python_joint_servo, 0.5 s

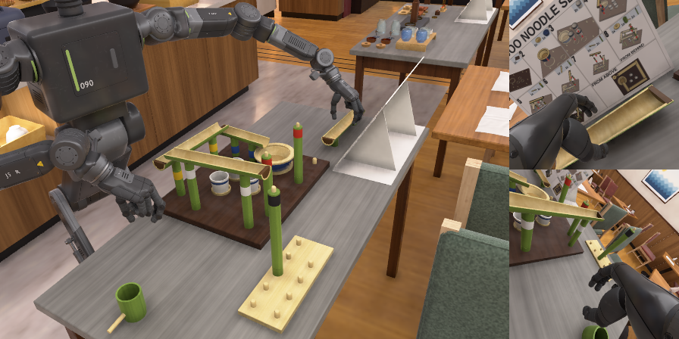R joints 49 50 -57 118 61 -64 10, 418 -126 181, 0 0 -100, 65 76 0, 37, tips 15 21 125, 24 72 126, 6 73 125, -10 41 66, -22 39 59. L joints 19 82 -53 49 146 -32 -53, 340 736 71, 3 -7 -100, -97 -26 -1, 61, tips 15 -9 124, 23 -85 125, 6 -85 125, -10 -40 66, -21 -39 60. Torso joints 326. Base. Camera 1198 -459 801, -63 55 -54, 69 72 -6
right.servo_j([0.862, 0.870, -0.990, 2.067, 1.061, -1.122, 0.174])
right.gripper.move(0.037)
right.move_thumb(0.015, 0.021, 0.125)
right.move_index(0.024, 0.072, 0.126)
right.move_middle(0.006, 0.073, 0.125)
right.move_ring(-0.010, 0.041, 0.066)
right.move_little(-0.022, 0.039, 0.059)
left.servo_j([0.335, 1.435, -0.918, 0.849, 2.545, -0.559, -0.917])
left.gripper.move(0.061)
left.move_thumb(0.015, -0.009, 0.124)
left.move_index(0.023, -0.085, 0.125)
left.move_middle(0.006, -0.085, 0.125)
left.move_ring(-0.010, -0.040, 0.066)
left.move_little(-0.021, -0.039, 0.060)
torso.move(0.326)
base.move(0.000, 0.000, 0.000)

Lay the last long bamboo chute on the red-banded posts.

right.move_little(-0.021, 0.039, 0.059)
left.servo_j([0.344, 1.368, -0.904, 0.770, 2.529, -0.579, -0.950])
left.gripper.move(0.047)
left.move_thumb(0.015, -0.017, 0.124)
left.move_index(0.023, -0.077, 0.125)
left.move_middle(0.006, -0.077, 0.125)
left.move_ring(-0.010, -0.041, 0.066)
